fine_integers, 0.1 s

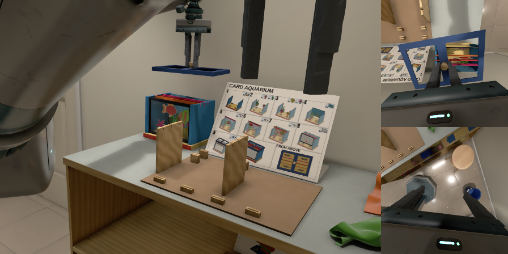R 419 -384 384, 0 -1 -100, 0 -100 1, 128. L 618 462 331, 0 -1 -100, -67 74 -1, 22. Base. Camera 175 -728 423, 34 90 -26, 94 -34 5
41863,-38425,38433,31343,16,-21,12800,61830,46233,33052,-11303,29310,-151,2228,0,0,0

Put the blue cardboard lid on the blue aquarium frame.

41882,-38446,38426,31353,15,-26,12800,61012,49997,31749,-8984,30158,-25,1264,-1,-2,-1
